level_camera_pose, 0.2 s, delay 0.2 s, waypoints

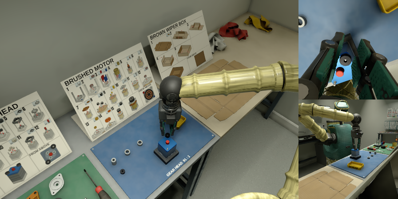R 82 772 544, 0 100 1, 100 0 2, 24. Camera 890, 1 74 67, 100 -1 0
R521693386500600501600500502024

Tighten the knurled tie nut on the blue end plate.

R518694385499600500576500565024
